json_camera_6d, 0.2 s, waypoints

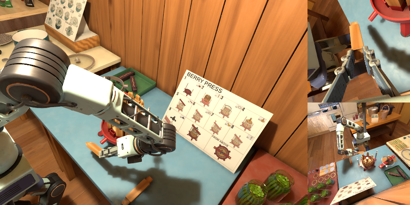R -171 187 745, -71 31 63, 68 13 72, 22. Base. Camera 787, 7 -75 -66
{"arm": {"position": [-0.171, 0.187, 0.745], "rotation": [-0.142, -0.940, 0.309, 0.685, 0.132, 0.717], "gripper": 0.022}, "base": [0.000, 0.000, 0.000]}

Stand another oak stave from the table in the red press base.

{"arm": {"position": [-0.176, 0.138, 0.743], "rotation": [-0.060, -0.809, 0.585, 0.717, 0.373, 0.589], "gripper": 0.010}, "base": [0.000, 0.000, 0.000]}
